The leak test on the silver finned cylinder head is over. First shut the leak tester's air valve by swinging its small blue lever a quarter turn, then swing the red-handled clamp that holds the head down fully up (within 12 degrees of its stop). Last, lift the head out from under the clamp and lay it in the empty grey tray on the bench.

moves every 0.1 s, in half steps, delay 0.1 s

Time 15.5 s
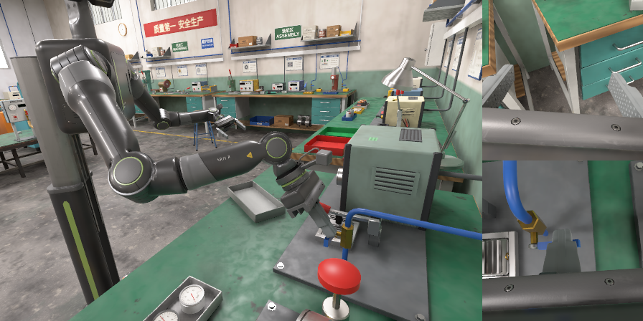C520 R545585367552581472449503414000e444550374 L489581589562537431422522441110e388558597

R490526483 L500498496
L501498494
R490532483
R490538483
R491538485
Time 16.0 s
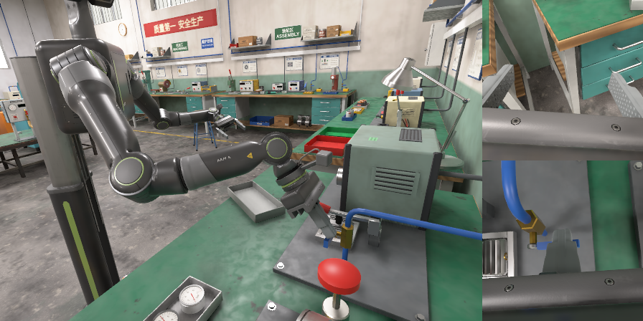C520 R545585366551581471448502414000e444550375 L489581589562537431422522441110e388558597

hold
hold
R482502496
R473474512499504506540
R476450544500502502540
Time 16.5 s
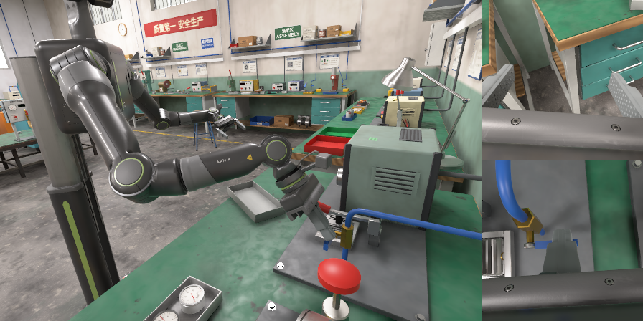C520 R543586366550582470448501415000e444551375 L489581589562537431422521441110e388558597

R479444572500500502540
R489466595500500502540
R502492605502500502540
R508506605502500502540 L500500502
R505510599502500502537 L502498496
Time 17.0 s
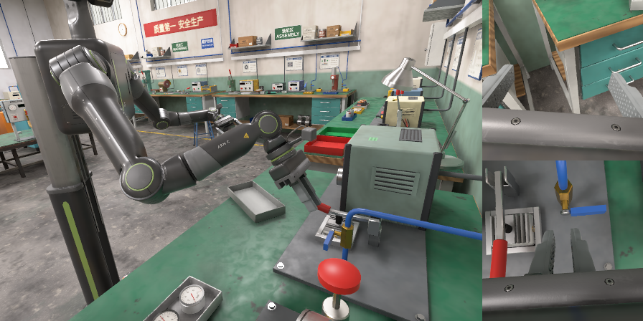C520 R540577386548583471447501415025e447555383 L489581589562537431422522441110e388558597

R505512597502500502500
R508520591500500502490 L496496498
R517542558500500502500
R522564520
R516562497
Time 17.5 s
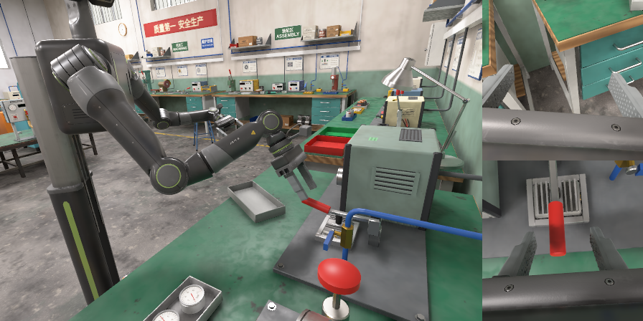C520 R544584410546584471447500415062e452561406 L489581589562537431422522441110e388558597

R507548493
R501526494 L498498496
hold
hold
R498498498500500500460
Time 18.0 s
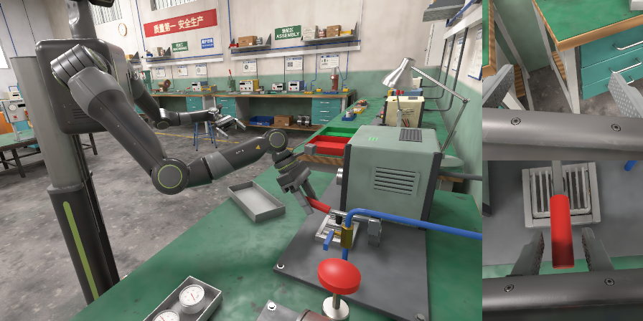C520 R546594410546584471447500415044e451563408 L489581589562537431422522441110e388558597

R498498498500500500460
R498498498500500500460
hold
R498498500500500500472
hold
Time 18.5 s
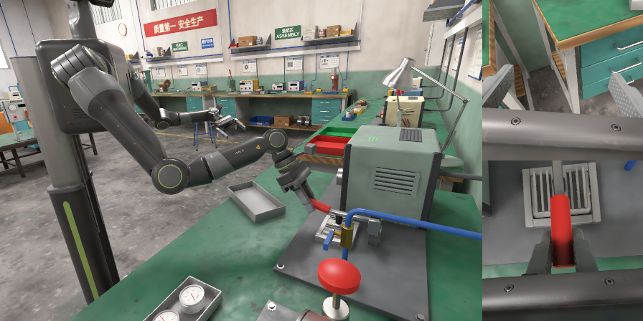C520 R547594410546584471447500415022e451562408 L490581589562537431422521441110e388558597

hold
hold
R498498498
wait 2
R502478496500500498500
R505458494498500496500
R513428489495500489500
R524406484491500485500 L494496499
R534402477491500485500
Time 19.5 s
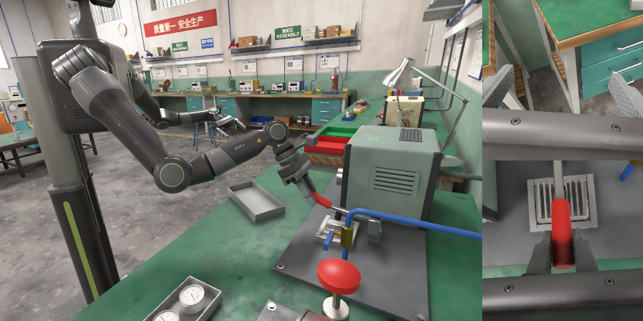C520 R548586409547583470447500415022e452561407 L490581589562537431422521441110e388558597

R545406470492500483500
R555412465490500483500
R562420460490500483500
R570430454492500483500
R573442450492500483500
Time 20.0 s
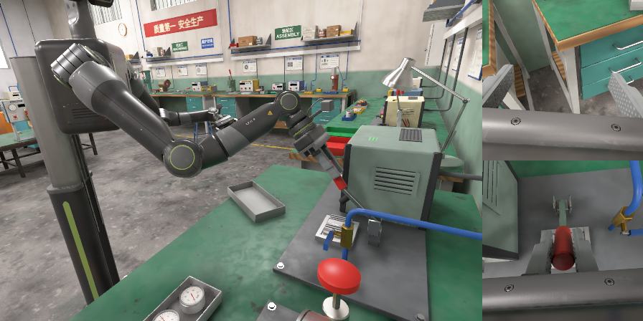C520 R561564401556576466447500415022e463550403 L489581589562537431422522441110e388558597

R570458454491498485500
R562472458493498487500
R551482465495500489500
R539492473497500492500
R522498484
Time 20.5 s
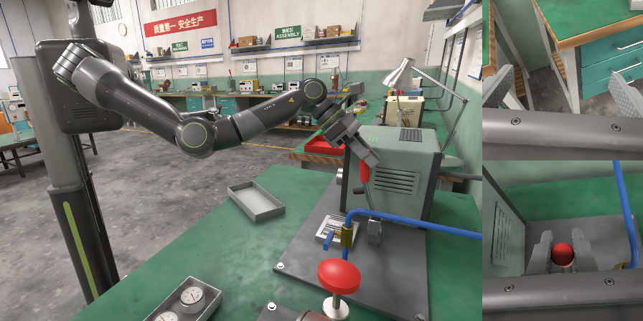C520 R577555391562568461447500415022e472537403 L489581589562537431422522441110e388558597

hold
R500502496498500498500
R500502496
hold
R500502496498500498521
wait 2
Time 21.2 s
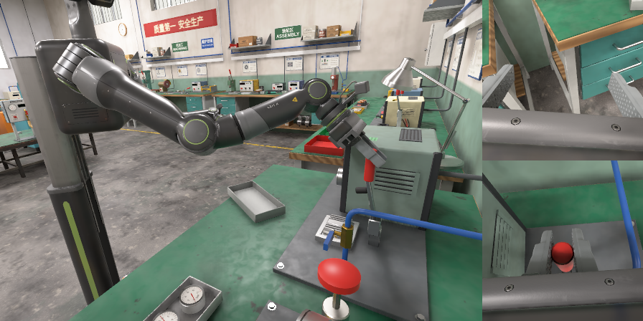C520 R579554389563567461447500415021e474535404 L489581589562537431422522441110e388558597

hold
R496500500
hold
R492498501500500500540
R477500510502500502540
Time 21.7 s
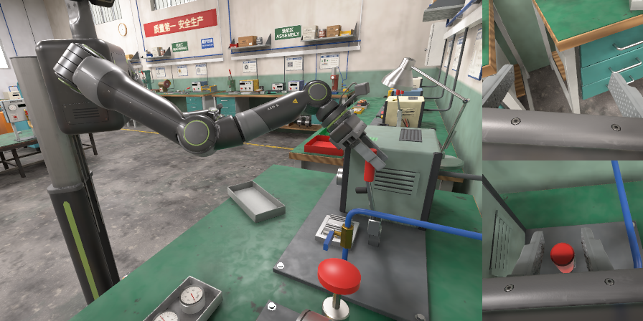C520 R579555389563567460447500415049e473536403 L489581589562537431422522441110e388558597

R460504522504500502540
R441516535504500504535
R430530542505500509500
R436554538505500511500
R451574528507500511500
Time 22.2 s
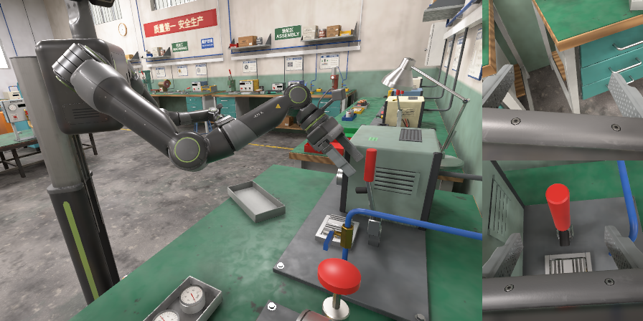C520 R566560398560571463447500415102e467545402 L489581589562537431422522441110e388558597

R466588519507500513500
R479594510507500511500
R485596507507500511500
R485592507507500511500 L498498498
R485578507505500509500
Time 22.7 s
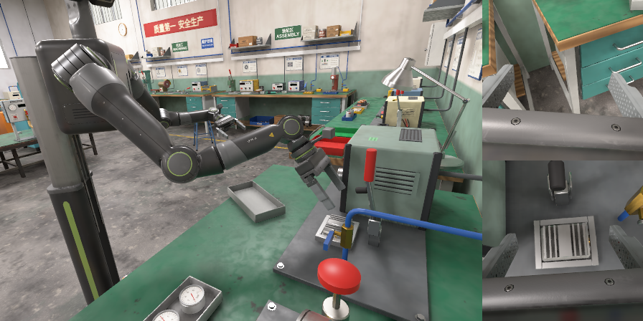C520 R559585402552579468447500415106e460554405 L489581589562537431422522441110e388558597

R488558503505500507500
R494528501
R496508500
hold
hold
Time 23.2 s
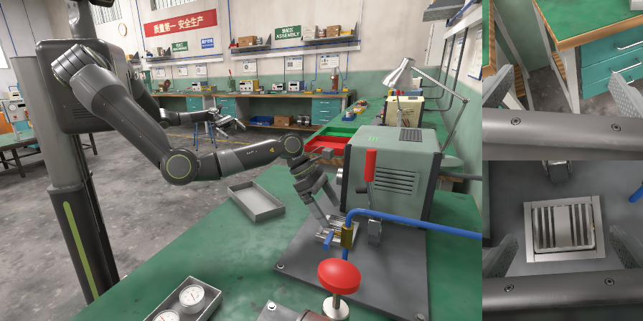C520 R557596403549582470447500415106e458556407 L489581589562537431422522441110e388558597

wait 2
R513518491500500500494
R523538486
R521536486
R513522491
R505508494
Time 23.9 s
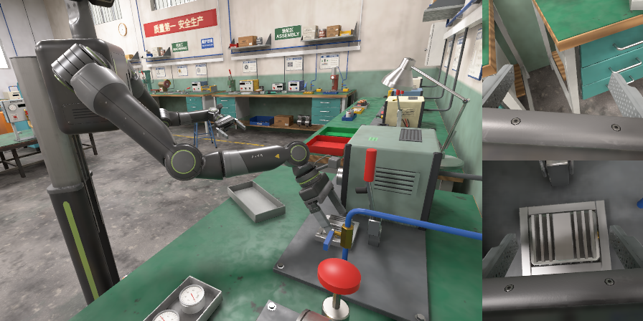C520 R561602401549582470447500415106e461553409 L490581589562537431422521441110e388558597

hold
hold
R498498500500500500470
hold
R498498500
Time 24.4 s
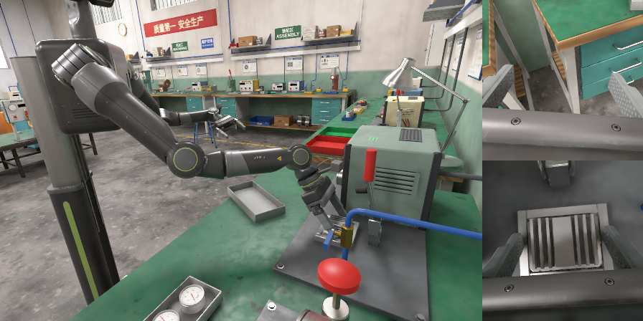C520 R562603400549582470447500415086e462553409 L489581589562537431422522441110e388558597

hold
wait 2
R496476500
R491456505
R472450522
R448456543500498500500
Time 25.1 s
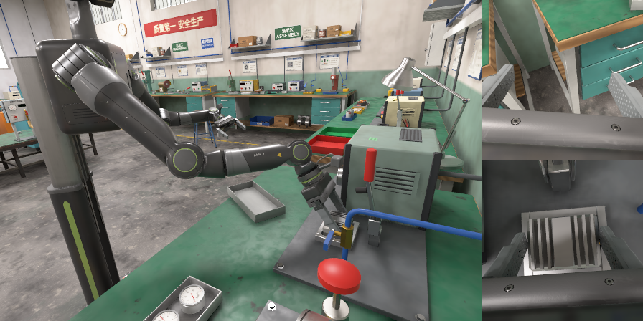C520 R562599401549582470447500415083e462553408 L490581589562537431422521441110e388558597

R430468560500488500500
R423478571500478500500
R421490575500468500500
R421498577500460500500
R420502579500456500500
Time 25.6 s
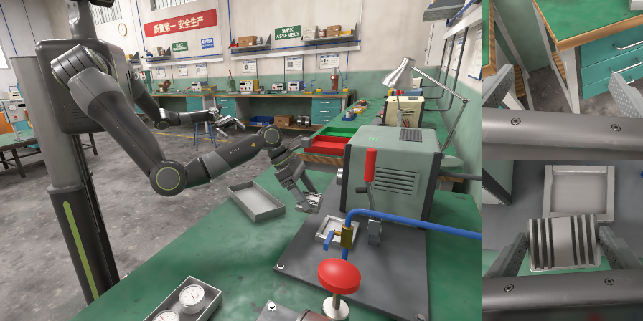C520 R542591419554582480465500406083e443568410 L489581589562537431422521441110e388558597

R420502581500454500500
R418500581500454500500
R418500579500456500500
R418504579500456500500
R421506577500460500500
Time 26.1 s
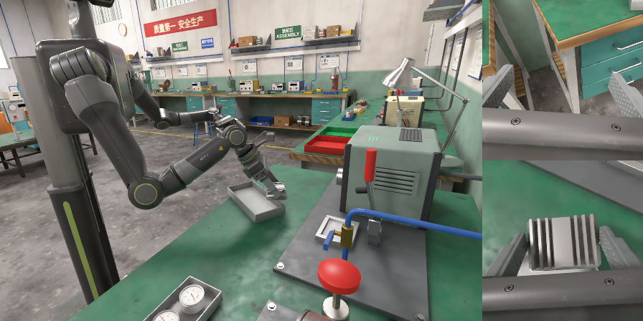C520 R523592439557582501502500400083e428577417 L489581589562537431422521441110e388558597

R432510564500470500500
R450514546502480500500
R472510524502490500500
hold
hold
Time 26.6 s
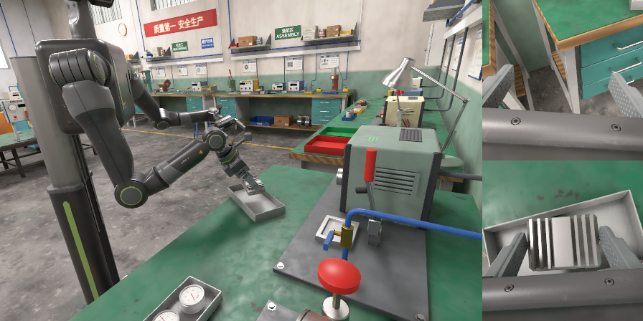C520 R507594454555582515526500403083e413581428 L489581589562537431422521441110e388558597

hold
R498516500
R498536500
R498544500
R500542498
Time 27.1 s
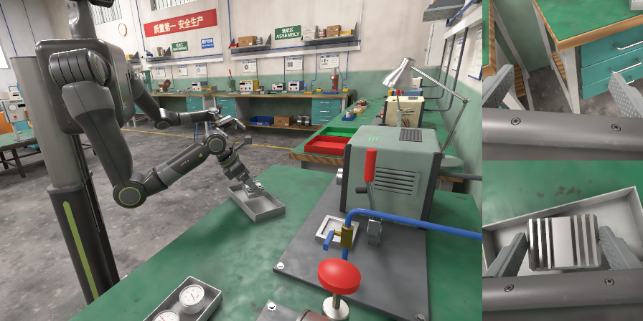C520 R507599455555582515526500403083e411581429 L489581589562537431422521441110e388558597

R500534498
R498524498
R498512498
hold
hold
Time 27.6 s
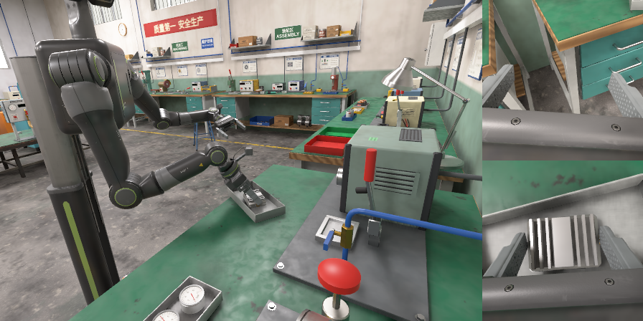C520 R508607455555582515526500403083e409582429 L489581589562537431422522441110e388558597

hold
R498502498500500500519
hold
hold
hold
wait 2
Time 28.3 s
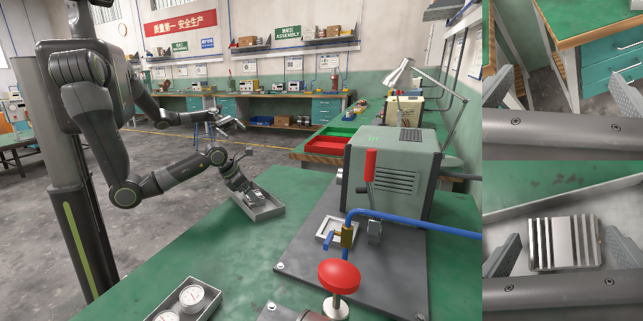C520 R508607455555582515526500403102e409582429 L489581589562537431422521441110e388558597

R498486498
R498466498
R498442498500500500508
R498422498
R494410495
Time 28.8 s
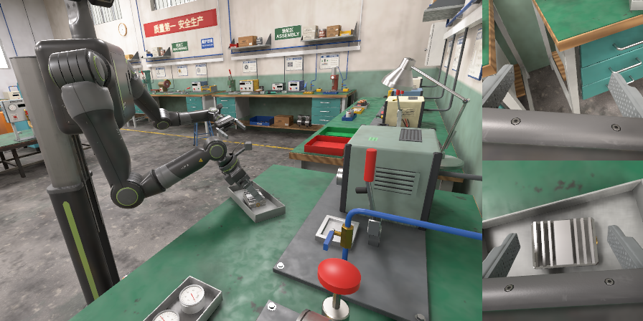C520 R507600455555582515526500403102e411581429 L489581589562537431422522441110e388558597

R490410495
R488422495
R490442495
R494464495
R496484498
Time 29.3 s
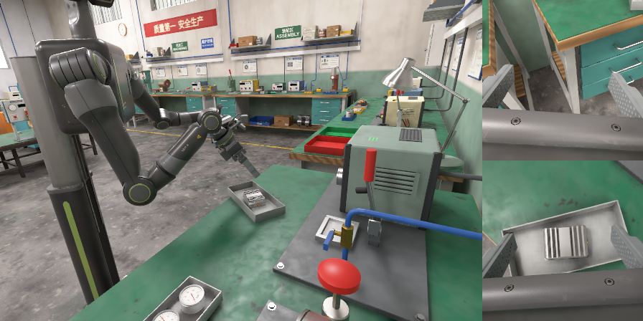C520 R505579454555582515526500403110e420579429 L489581589562537431422521441110e388558597

hold
hold
hold
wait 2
R500500496
hold
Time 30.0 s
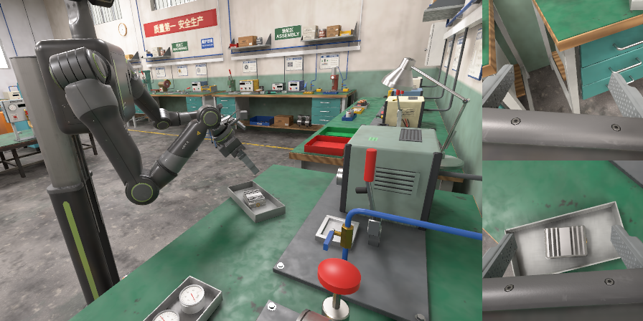C520 R505577454555582515526500403110e421579429 L489581589562537431422521441110e388558597

hold
hold
hold
hold
hold
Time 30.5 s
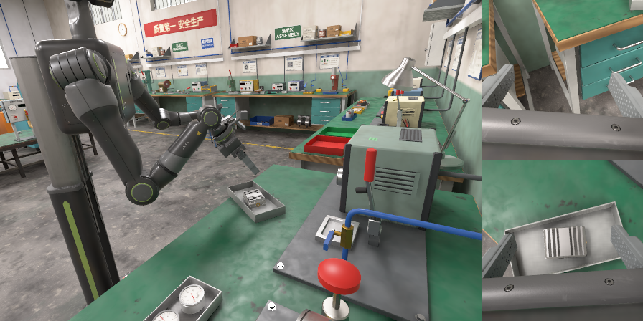C520 R505577454555582515526500403110e421579428 L489581589562537431422521441110e388558597

hold
hold
hold
hold
hold
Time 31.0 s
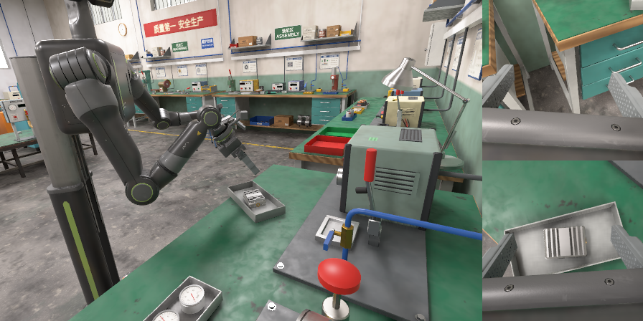C520 R505577454555582515526500403110e421579428 L489581589562537431422521441110e388558597

done
